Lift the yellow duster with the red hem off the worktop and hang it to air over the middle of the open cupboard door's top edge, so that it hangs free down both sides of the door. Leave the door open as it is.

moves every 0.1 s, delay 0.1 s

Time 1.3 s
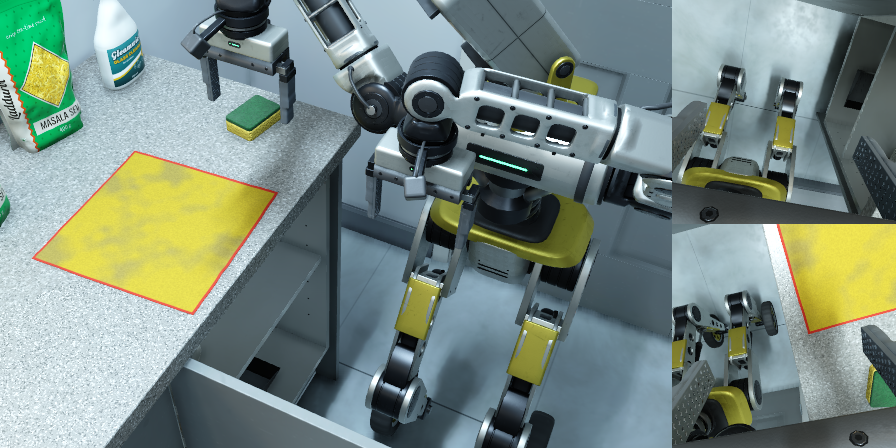C545 R470667472500600500410500544110e479635540 L527679424500600500410500544110e597636411

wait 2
R497501502500502500500
R493502506499506501500
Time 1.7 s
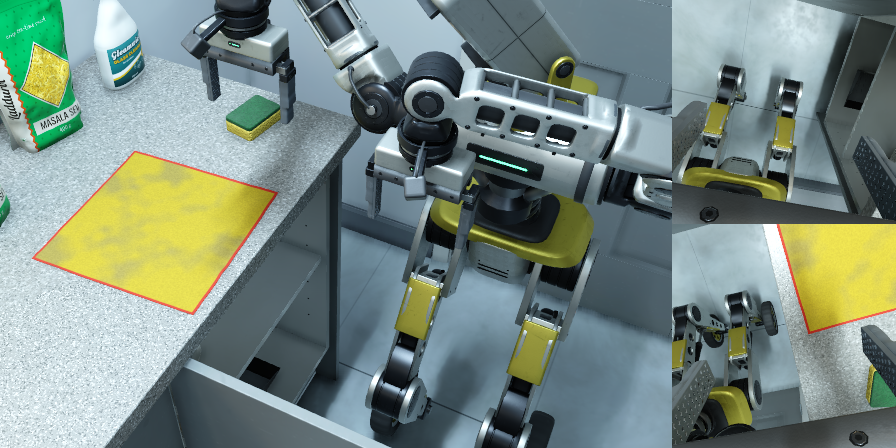C545 R469667472500600500411500545110e479635540 L527679424500600500410500544110e597636411

R488504510499510501500
R485505514499513502500
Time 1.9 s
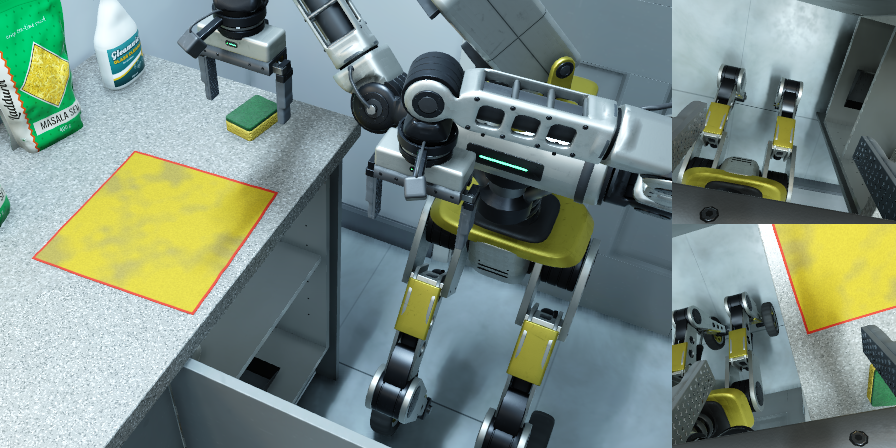C545 R467668474499600499414500551110e479637542 L527678424500600500410500544110e597636411

R481507517499516502500e503508515
R479510521498518502500e504511518
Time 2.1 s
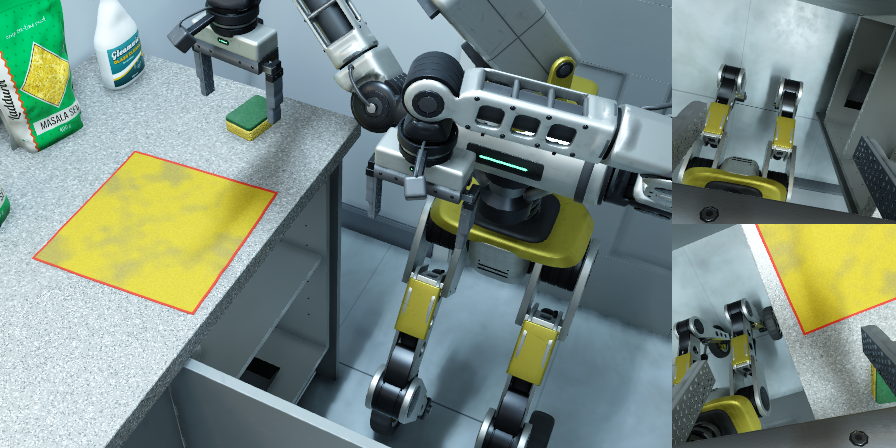C545 R463669478498600498421499561110e479638545 L527678424500600500410500544110e597636411

R477514524498521501500
R475517526498523501500
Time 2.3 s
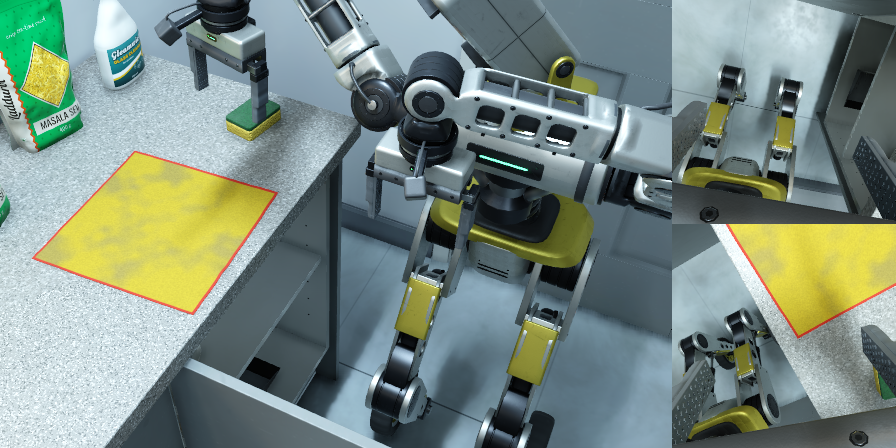C545 R459671482497600497428500570110e480642550 L527679424500600500410500544110e597636411

R475520528499524501500
R477523529499525500500e500523520
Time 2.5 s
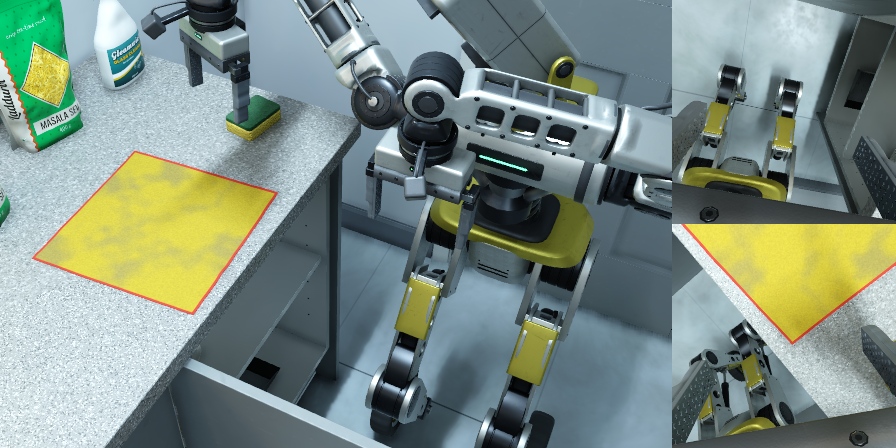C545 R453675488496600496442501582110e480646554 L527679424500600500410500544110e597636411

R479527528499525499500e498527519
R480532526499525499500e498527517
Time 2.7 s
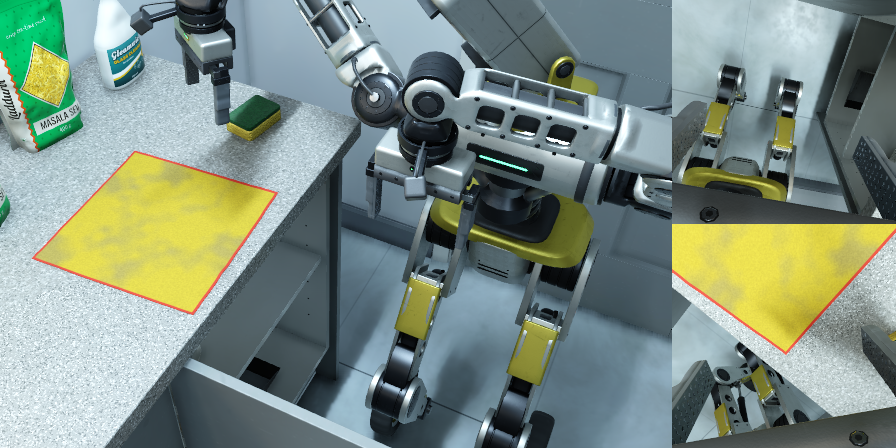C545 R448681494495600496459502591110e480652559 L527678424500600500410500544110e597636411

R483534523500524498500e498528516
R486535520500522498500e497529513
